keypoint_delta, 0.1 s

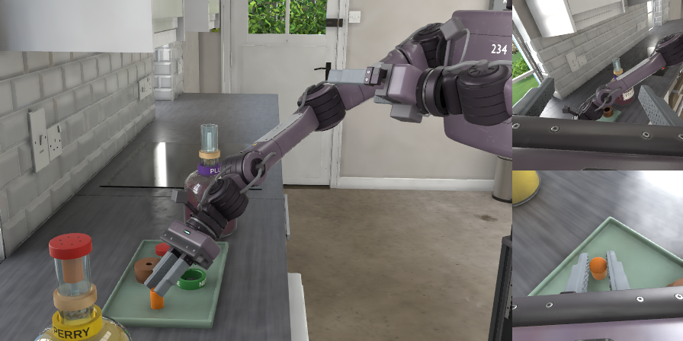R -174 484 900, -58 62 -53, -67 0 74, 22. L 165 119 873, -65 7 75, 73 34 60, 110. Camera 1441, 0 28 96, 100 -1 0

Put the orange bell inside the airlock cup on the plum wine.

R500478502496499504503499497 L500500500500500500500500501
